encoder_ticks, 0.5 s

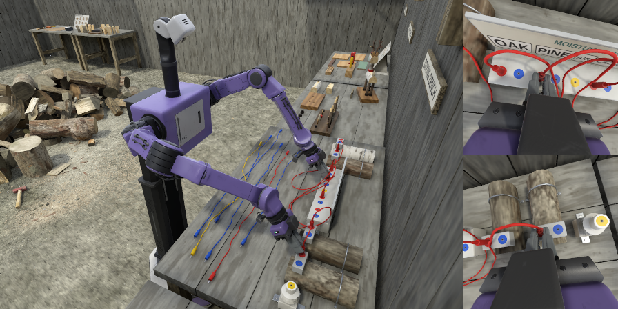R joints 108 33 44 80 -95 -37 72, 704 -240 119, 62 1 -79, 2 -100 0, 11. L joints 120 3 1 84 35 4 -39, 684 257 86, 62 1 -78, 3 -100 0, 11. Torso joints 787. Base. Camera 821 -894 883, -41 74 -53, 88 47 -2
3281,2418,2546,2959,963,1623,2865,11,3414,2079,2064,3006,2448,2089,1609,11,787,0,0,2048

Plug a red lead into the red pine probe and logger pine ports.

3242,2392,2551,2902,1024,1629,2804,0,3366,2048,2035,2950,2479,2043,1636,0,786,0,0,2048
